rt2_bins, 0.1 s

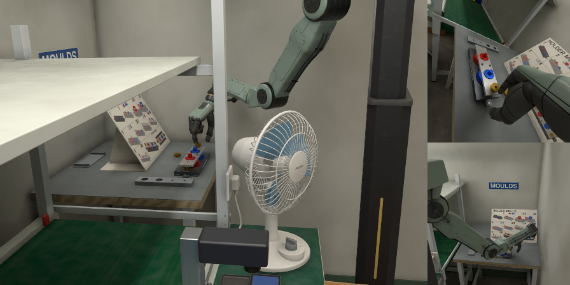R 602 -244 873, 3 3 -100, 51 86 4, 25, tips 19 28 148, 19 92 150, 8 53 89, -13 48 79. Base. Camera -59 1437 1371, 33 -90 -27, -94 -33 -3

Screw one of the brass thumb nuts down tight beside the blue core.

0 124 131 128 128 129 136 211 128 128 128 128 127 128 128 128 128 128 128 128 128 128 128
